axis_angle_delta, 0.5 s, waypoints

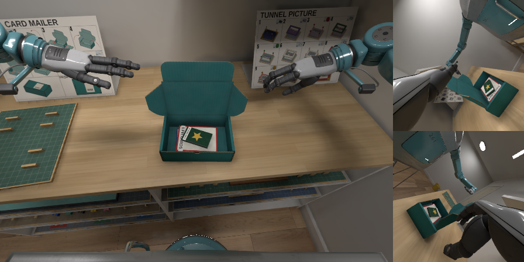R 535 -237 201, 19 44 -88, -19 89 40, 60, tips 15 9 124, 21 84 125, 4 84 126. L 505 225 240, 22 -44 -87, 12 90 -42, 30, tips 56 -103 74, 27 -143 97, 4 -153 103. Base. Head 0 54. Camera 147 0 539, 58 0 -81, 0 -100 0

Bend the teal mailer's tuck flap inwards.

right position: -0.1 0.0 0.1; rotation: -0.41 -0.91 0.01 0.1; gripper: 6.0; thumb: 0.0 0.0 0.0; index: 0.0 0.0 0.0; middle: 0.0 0.0 0.0
left position: -3.8 -3.1 2.3; rotation: -0.27 0.07 0.96 28.4; gripper: 3.0; thumb: -0.1 0.0 0.0; index: 0.0 0.0 0.0
